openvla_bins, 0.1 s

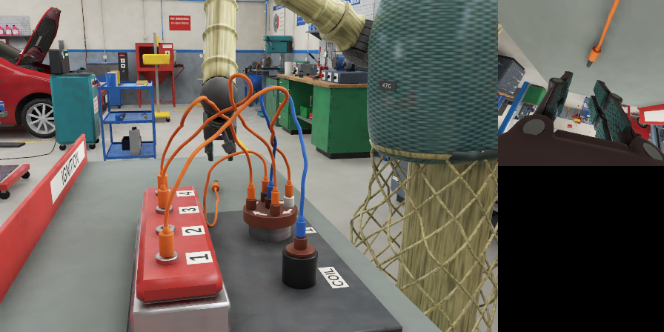R -77 -44 1186, -4 49 87, -100 1 -6, 40. Base. Camera 384, 0 -97 -25

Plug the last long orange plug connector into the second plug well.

125 133 135 137 129 128 91 128 128 128
